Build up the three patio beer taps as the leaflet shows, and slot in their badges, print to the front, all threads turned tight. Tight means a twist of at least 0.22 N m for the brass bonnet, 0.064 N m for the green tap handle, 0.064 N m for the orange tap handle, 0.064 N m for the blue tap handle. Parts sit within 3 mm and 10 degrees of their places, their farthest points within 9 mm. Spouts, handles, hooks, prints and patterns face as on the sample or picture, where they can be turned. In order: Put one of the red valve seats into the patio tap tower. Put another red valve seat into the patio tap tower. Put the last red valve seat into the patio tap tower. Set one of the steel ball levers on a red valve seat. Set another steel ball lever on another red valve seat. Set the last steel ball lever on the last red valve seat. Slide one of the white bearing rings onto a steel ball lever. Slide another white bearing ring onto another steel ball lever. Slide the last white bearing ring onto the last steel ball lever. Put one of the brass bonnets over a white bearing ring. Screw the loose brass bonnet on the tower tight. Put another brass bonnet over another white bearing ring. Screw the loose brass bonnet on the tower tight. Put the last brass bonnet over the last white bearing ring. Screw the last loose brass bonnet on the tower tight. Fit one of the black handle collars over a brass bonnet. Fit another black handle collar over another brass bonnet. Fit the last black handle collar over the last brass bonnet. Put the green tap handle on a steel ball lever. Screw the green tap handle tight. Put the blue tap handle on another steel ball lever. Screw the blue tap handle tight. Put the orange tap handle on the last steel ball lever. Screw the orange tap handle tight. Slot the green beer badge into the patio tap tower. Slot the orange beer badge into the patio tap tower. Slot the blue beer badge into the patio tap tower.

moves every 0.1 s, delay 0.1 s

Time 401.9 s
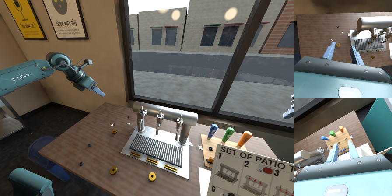C530 R625560319531585543582500442031e629531225 L432565371532585543580500440048e375537287 E515530

B509532486
B509530487
B508528488
B507525489
B506522491
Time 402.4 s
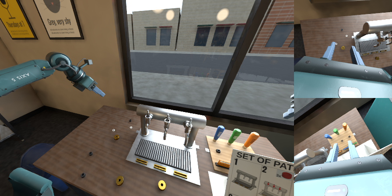C530 R625560319531585543582500442031e629531225 L432565371532585543580500440048e375537287 E515530

B505519492
B504516493
B504513494
B503509496
B501505498
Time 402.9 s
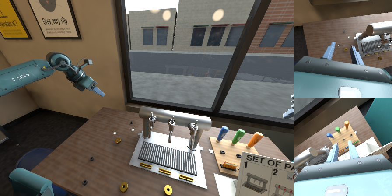C530 R625560319531585543582500442031e629531225 L432565371532585543580500440048e375537287 E515530

hold
hold
hold
hold
hold
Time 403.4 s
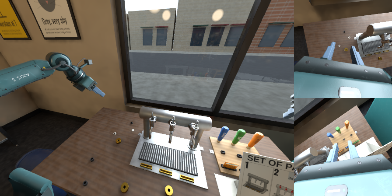C530 R625560319531585543582500442031e629531225 L432565371532585543580500440048e374537287 E515530

L503505501500500500503
L506512502
L511523504
L516532506
L520539507
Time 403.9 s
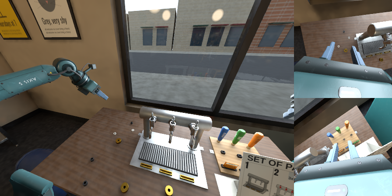C530 R625560319531585543582500442031e629531225 L437574373532585543580500440051e376538290 E515530

L522544508
L522546508498500501500
L522547508496500502500e517500524
L522546507496500503500e521497526
L521546507495499504500e524500527
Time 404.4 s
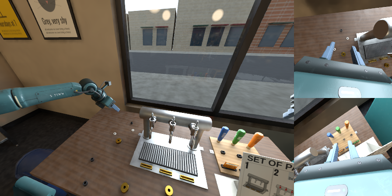C530 R625560319531585543582500442031e629531225 L449599377529588539580500440051e384538301 E515530

L520546507495499504500
L520547507494499504500
L521546507494499505500
L522546507494499505500
L521546506494499504500
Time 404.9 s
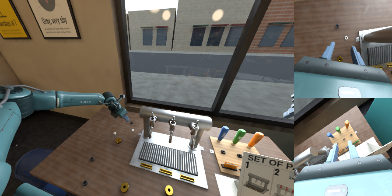C530 R625560319531585543582500442031e629531225 L460624381520594529581500441051e400543316 E515530

L520545506495499504500
L519542505496499503500
L516537504496500503500
L509527502
L502517501e511506503
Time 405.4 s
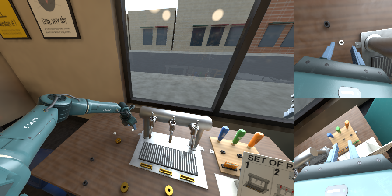C530 R625560319531585543582500442031e629531225 L469644384515597521581500442051e417555323 E515530

L499508500e504501501
hold
hold
hold
hold
L500500505500500500483
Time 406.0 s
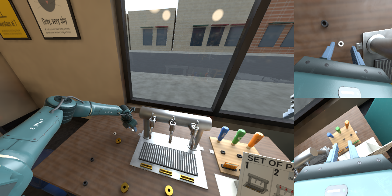C530 R625560319531585543582500442031e629531225 L469647384515596522582500442051e418555324 E515530

L500502510
L500508507
L500512502
L499511501
L500508500
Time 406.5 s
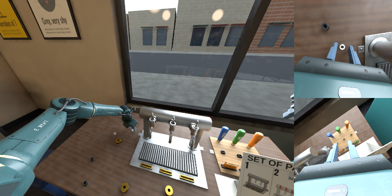C530 R625560319531585543582500442031e629531225 L468651386515597521581500442034e421559324 E515530

L501506500
L500504500
L500502500
hold
hold
L500499500
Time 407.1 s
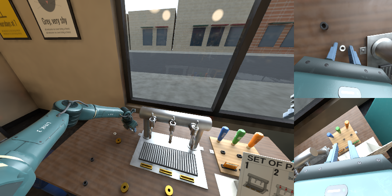C530 R625560319531585543582500442031e629531225 L469653387515596522581500442034e421560324 E515530

L500497500
L500497500
hold
hold
L500499501500500500474
hold
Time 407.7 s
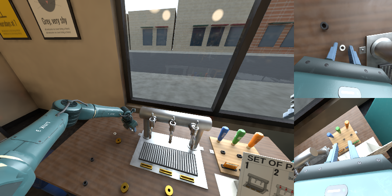C530 R625560319531585543582500442031e629531225 L468652386515597522581500442034e421560324 E515530

L500500500
hold
hold
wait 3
L500494500
L499486500
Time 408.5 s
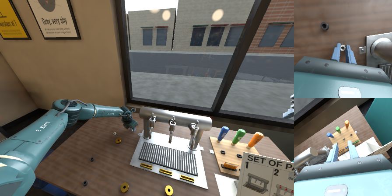C530 R625560319531585543582500442031e629531225 L468652386515597521581500442017e421559324 E515530

L494474498
L488464495
L487455493
L490451491
L496450489
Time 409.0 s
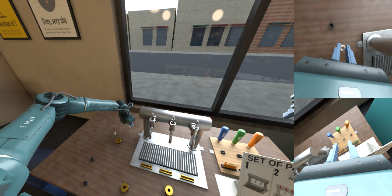C530 R625560319531585543582500442031e629531225 L464634384515596522582500442017e409547321 E515530

L501449487e485471491
L506450485500499500500
L511451484
L517453483
L521456482
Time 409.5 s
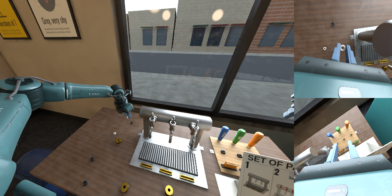C530 R625560319531585543582500442031e629531225 L467606376515596522582501443017e404533317 E515530

L525458481
L529460481
L533464480
L535467479e520479504
L538470479e524478504
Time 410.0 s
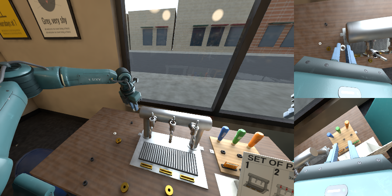C530 R625560319531585543582500442031e629531225 L482584366515596522582501443017e410523317 E515530

L540473478
L542478478
L544480478
L546485478
L546489478
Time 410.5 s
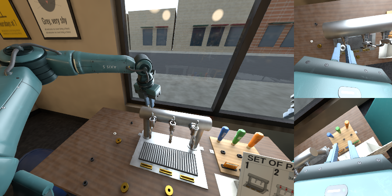C530 R625560319531585543582500442031e629531225 L505572354514596522582501443017e427514320 E515530

L546495478e540490501
L544500479e539493500
L535506483e532498500
L525510488e522502501
L512512495e511504502
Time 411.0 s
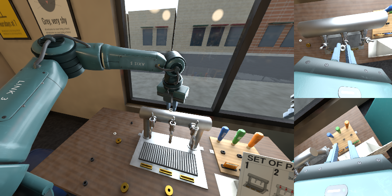C530 R625560319531585543582500442031e629531225 L526571344514596522582501443017e446512320 E515530

L504512499e503505502
L500509500e500503501
hold
hold
hold
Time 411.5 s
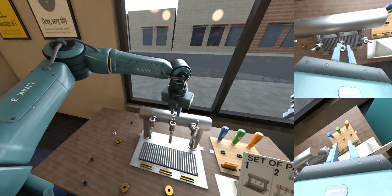C530 R625560319531585543582500442031e629531225 L528576343515596522582501443017e447513321 E515530

hold
L499501501
L498502502
L498505501
L500507500
L501510500
L500513500
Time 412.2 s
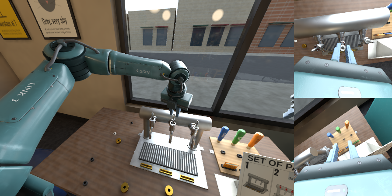C530 R625560319531585543582500442031e629531225 L528578343515596522582501443017e447514321 E515530

L500516500
L500516500
L500516500
L500515500
L500511500
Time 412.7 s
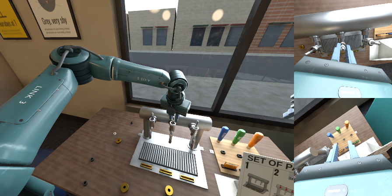C530 R625560319531585543582500442031e629531225 L528586343514596522582501443017e447518323 E515530

L500507500
hold
hold
hold
L500500500499500500514
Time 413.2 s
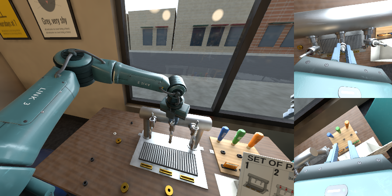C530 R625560319531585543582500442031e629531225 L528589343514596522582501443017e448519323 E515530

hold
hold
hold
hold
hold
L500493500
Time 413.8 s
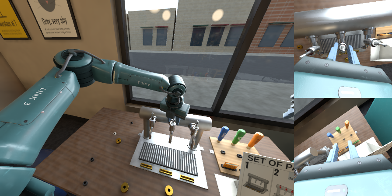C530 R625560319531585543582500442031e629531225 L528589343514597521582500443031e448519323 E515530

L500485500
L500476500
L499471501500500500519
L493470504
L485473507
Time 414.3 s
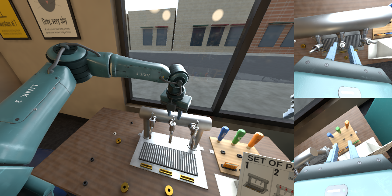C530 R625560319531585543582500442031e629531225 L527576344515597521582500442045e445514322 E515530

L471479514501500499500
L460486520502500499500
L453496523502500499500e456501495
L451505524502500499500
L452513523503500498500
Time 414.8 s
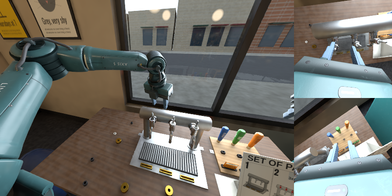C530 R625560319531585543582500442031e629531225 L506571354517596524582500442050e425514319 E515530

L453519522503500498500
L455524521503500498500
L456527521503500498500
L458530519503500498500e468518489
L459532518503500498500
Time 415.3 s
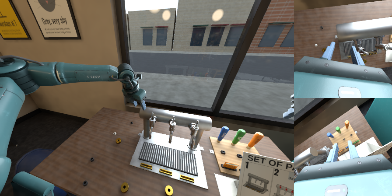C530 R625560319531585543582500442031e629531225 L481584365521593529582500442050e404524315 E515530

L461534517504500498500
L462536516504499498500
L463537516503500498500
L464538515503500498500
L465539514503500498500
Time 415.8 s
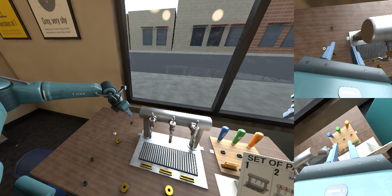C530 R625560319531585543582500442031e629531225 L461604374525590535582500442050e391536308 E515530

L465540513503500498500e488515491
L466541513503500498500
L467543512503500498500
L469544511503500498500
L471544509503500499500
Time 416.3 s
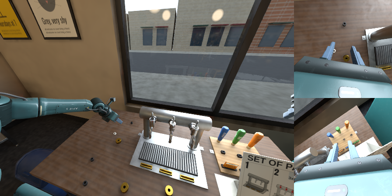C530 R625560319531585543582500442031e629531225 L443627380528587540582500442050e387545305 E515530

L475543507
L481540506
L490531504
L497520501
L500509500
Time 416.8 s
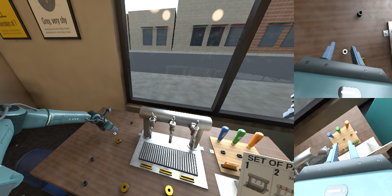C530 R625560319531585543582500442031e629531225 L434645383528587541582501442050e390554307 E515530

hold
L500499500500499499500
hold
L500500500500500500500
hold
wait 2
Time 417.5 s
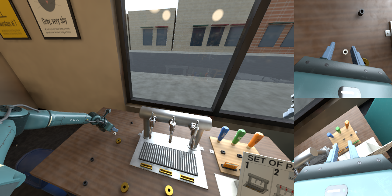C530 R625560319531585543582500442031e629531225 L434646383528586541582500443050e390554307 E515530

L502500496500500500484e501496502
L504501492
L505501490
L504502491
L502506495e498506497
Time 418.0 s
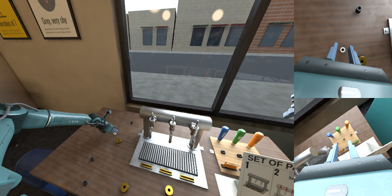C530 R625560319531585543582500442031e629531225 L436646379528586542582501443034e389552307 E515530

L500511498e501510500
L499513499e502510500
L501510500e504506503
L500507500
L500505501
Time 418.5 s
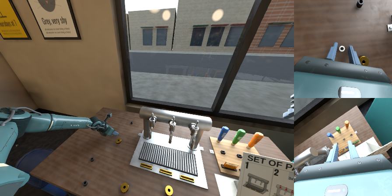C530 R625560319531585543582500442031e629531225 L436652379528586542582501443034e390556307 E515530

hold
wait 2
L500499500
L500498500
L500497500
hold
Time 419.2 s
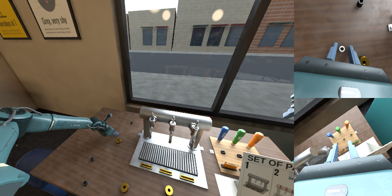C530 R625560319531585543582500442031e629531225 L436652379528586541582501443034e390556307 E515530

hold
hold
L500500500500500500475
hold
hold
hold
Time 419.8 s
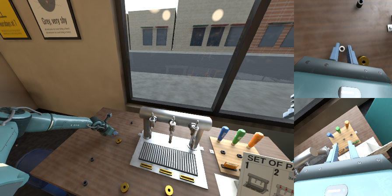C530 R625560319531585543582500442031e629531225 L436651379528586542582501443018e390556307 E515530

hold
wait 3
L500494500
L501486500
L508474498
L517465494
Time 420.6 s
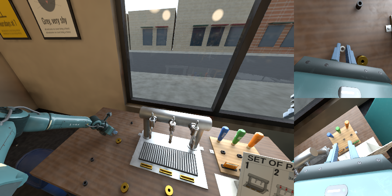C530 R625560319531585543582500442031e629531225 L437647379528586542582501443017e388553306 E515530

L525460492
L530458490
L532458490
L533458490e502485503
L533458489e505483504
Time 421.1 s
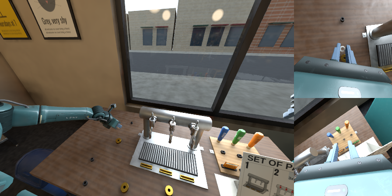C530 R625560319531585543582500442031e629531225 L451625374528586542582501443017e386546305 E515530

L533457489
L532457489
L532457489
L532459488
L533458487
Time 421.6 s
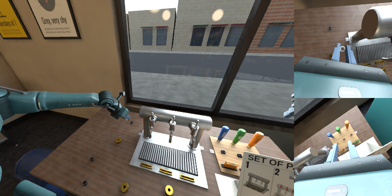C530 R625559319531585543582500442031e629531225 L469601368528586542582501443017e391537308 E515530

L534459485e517479511
L535461484e519477511
L536463483e522478511
L537466481e525480511
L537470480e526479510
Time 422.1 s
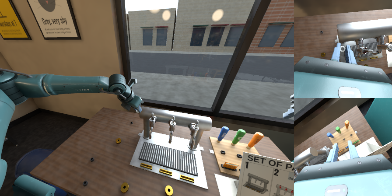C530 R625560319531585543582500442031e629531225 L488581359528587542582501443017e403526314 E515530

L536476479
L529486482500500499500
L521497487
L511506494
L503511498
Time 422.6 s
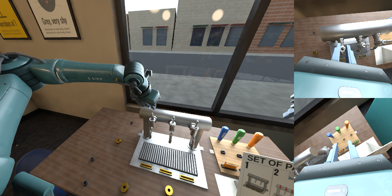C530 R625560319531585543582500442031e629531225 L503573350528586542582501443017e413521318 E515530

L500508500
hold
hold
L500500500
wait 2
L499501501
L499502502
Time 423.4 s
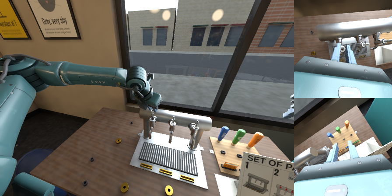C530 R625560319531585543582500442031e629531225 L503575350529586542582500443017e413522319 E515530

L499505502
L499507501
L500510500
L500513500
L500516499
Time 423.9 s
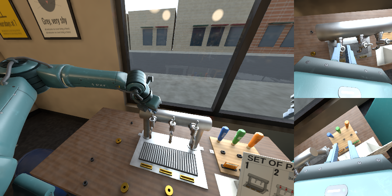C530 R625560319531585543582500442031e629531225 L503580351529586542582500443017e413524319 E515530

L500516500
L500515500e502504502
L500515500e503504502
L500512500e501503501
L500507499
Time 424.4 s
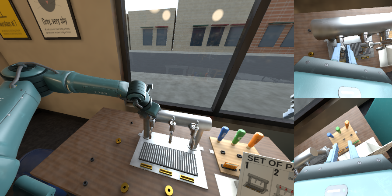C530 R625560319531585543582500442031e629531225 L503588351528586542582500443017e414527320 E515530

L500503500
L500501500
hold
hold
L500500500500500500514
hold
